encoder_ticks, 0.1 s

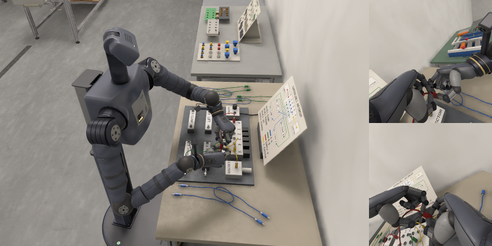R joints 9 19 -33 118 31 -40 71, 482 43 199, 8 94 -33, 100 -9 0, 2, tips 19 34 107, 19 57 109, 7 45 63, -10 43 56, -22 42 51. L joints 33 34 -37 123 48 -68 28, 482 46 218, 4 -35 -94, -82 52 -23, 0, tips 18 -37 105, 19 -56 106, 6 -44 65, -9 -41 57, -22 -41 51. Torso joints 749. Base. Camera 649 -961 1250, -24 71 -66, 96 29 -4
2154,2264,1677,3391,2400,1597,2856,2,19,34,107,19,57,109,7,45,63,-10,43,56,-22,42,51,2427,2439,1626,3452,2590,1269,2365,0,18,-37,105,19,-56,106,6,-44,65,-9,-41,57,-22,-41,51,749,0,0,2048

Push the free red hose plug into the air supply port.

2155,2264,1677,3391,2399,1595,2857,4,19,32,107,20,59,109,7,45,63,-10,43,57,-22,42,51,2426,2439,1625,3452,2589,1269,2365,0,19,-41,103,20,-51,104,6,-45,63,-10,-42,56,-21,-41,51,749,0,0,2048
